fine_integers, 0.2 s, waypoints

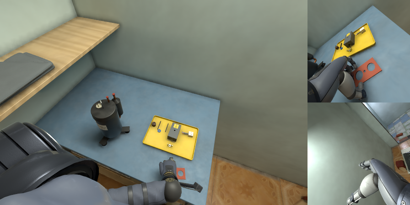R 428 -343 1634, 94 33 -6, 31 -93 -20, 96, tips 15 -12 123, 21 106 124, 4 106 125, -13 107 122, -28 104 102. L 331 75 818, 0 0 -100, -89 -46 0, 29, tips 17 -18 107, 16 -78 108, 6 -44 66, -10 -42 58, -22 -41 53. Base. Head 31 50. Camera 116 39 1598, 55 33 -76, 51 -86 0
42762,-34269,163397,-20454,-1320,-18659,9600,1495,-1204,12306,2111,10565,12424,395,10633,12532,-1255,10668,12163,-2814,10436,10223,33145,7497,81842,-26836,16298,46,2856,1668,-1771,10741,1637,-7822,10825,614,-4432,6584,-1021,-4220,5814,-2160,-4082,5298,0,0,0,5393,8691

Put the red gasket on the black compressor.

42798,-34266,163386,-20456,-1321,-18658,9600,1492,-1200,12307,2112,10562,12425,393,10631,12533,-1256,10666,12164,-2815,10434,10224,33158,7503,81786,-26829,16290,44,1341,1671,-3371,10239,1901,-6124,10221,615,-4500,6410,-1037,-4248,5780,-2111,-4073,5296,1,1,4,5370,8686
